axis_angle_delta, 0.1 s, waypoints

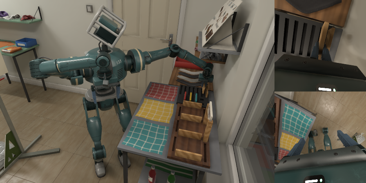R 403 -105 1101, 0 0 -100, 0 -100 0, 110. L 166 801 851, -25 23 -94, 65 76 1, 11. Base. Camera 1184 -295 1629, -77 36 -52, 41 91 2

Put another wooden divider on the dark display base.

right position: 0.1 0.0 0.0
left position: 0.0 -0.3 1.1; rotation: 0.67 -0.09 -0.74 0.2; gripper: 0.0
base: 0.0 0.0 -0.1
